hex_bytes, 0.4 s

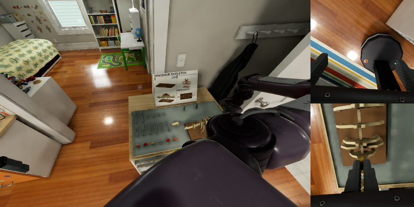R 474 587 416, -1 100 0, -18 0 98, 4. L -448 368 25, 0 100 0, 77 0 64, 110. Base. Head -40 48. Camera 1588, 0 75 67, 100 0 0

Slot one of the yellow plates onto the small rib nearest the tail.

8027FD86B8077F7808FF7800800800800800800000800800800800800
